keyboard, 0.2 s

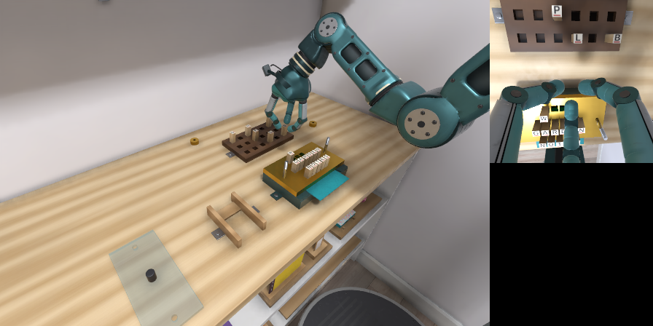R 121 345 606, 0 99 13, 98 -3 18, 22, tips 0 -19 152, 17 10 152, -17 10 153. Base. Camera 1261, 2 63 78, 100 -2 0

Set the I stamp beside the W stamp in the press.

> a7 r6 w44 i3 q17 x1
